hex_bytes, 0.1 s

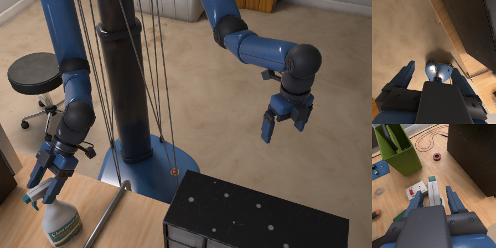R -370 789 521, -48 69 -54, -75 -1 66, 60. L 258 689 645, 0 100 0, -91 0 -41, 94. Camera 1842, 0 72 70, 100 -1 0

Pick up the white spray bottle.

80280280C8008008007D4800800800800800800000
